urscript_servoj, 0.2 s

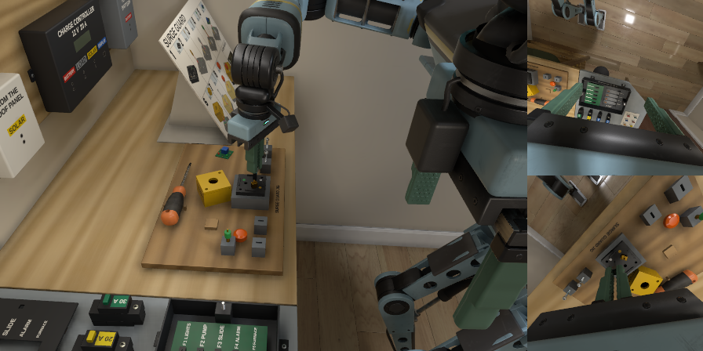R joints 126 27 -103 103 -85 80 -72, 481 -89 93, 0 0 -100, 54 84 0, 7. L joints 32 121 28 121 133 -97 41, 327 351 351, 0 0 -100, 0 100 0, 110. Torso joints 386. Base. Camera 468 561 578, -1 -79 -62, -100 -1 2
servoj([2.2074, 0.4649, -1.7900, 1.8040, -1.4859, 1.3899, -1.2582]) # right
rq_move(239) # right
servoj([0.5566, 2.1093, 0.4850, 2.1100, 2.3141, -1.6963, 0.7093]) # left
rq_move(0) # left
set_torso([0.386])
set_base([0.000, 0.000, 0.0000])

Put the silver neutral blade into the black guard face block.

servoj([2.1990, 0.4640, -1.7946, 1.8033, -1.4951, 1.3831, -1.2568]) # right
rq_move(255) # right
